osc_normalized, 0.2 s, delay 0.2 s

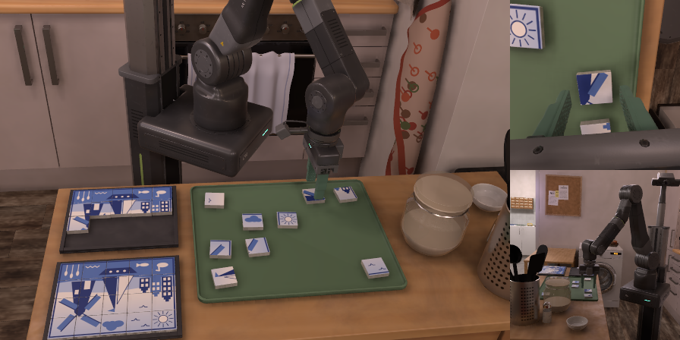R 408 -219 42, 0 0 -100, -58 81 0, 54. Base. Camera 659 -1194 825, -30 74 -60, 91 41 6

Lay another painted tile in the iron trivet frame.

[-0.004, 0.000, -0.060, 0.000, 0.000, 0.000, 0.01, 0.000, 0.000, 0.000]
